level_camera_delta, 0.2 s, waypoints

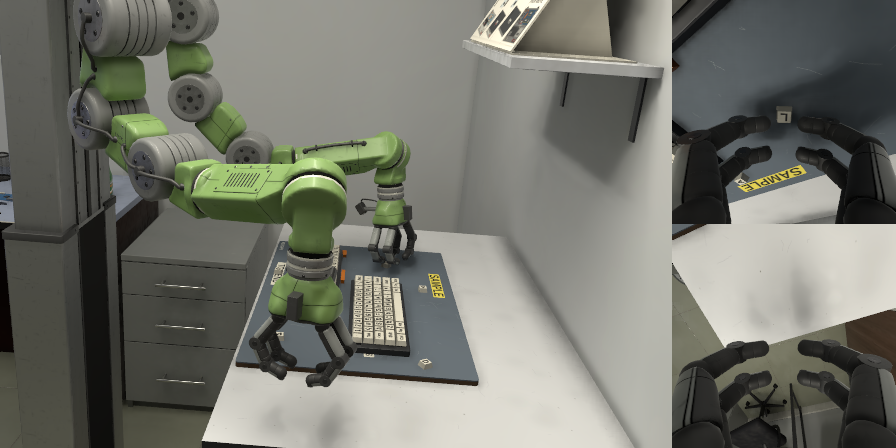R -16 479 800, -2 100 -5, 95 0 -33, 28, tips 18 -22 131, 18 22 131, -18 22 131, -18 -22 131. L 169 550 1440, 13 99 -9, 56 0 83, 26, tips 18 21 131, 18 -21 131, -18 -20 131, -18 21 130. Base. Camera 575, 2 31 95, 100 -7 0

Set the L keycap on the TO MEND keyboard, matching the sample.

R500501500500500500499t500500500i500500500m500500500r500500499 L500508500500500500492t500498499i500502499m500502499r500498499 B501500500
